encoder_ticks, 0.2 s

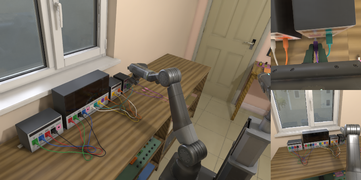R joints 23 48 50 11 59 -27, 712 -309 72, 42 0 -91, 0 -100 -1, 10. Torso joints 282. Base. Camera 7 811 851, 42 -74 -52, -83 -55 11
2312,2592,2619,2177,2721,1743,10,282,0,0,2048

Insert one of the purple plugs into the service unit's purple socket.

2311,2599,2608,2176,2727,1746,0,282,0,0,2048
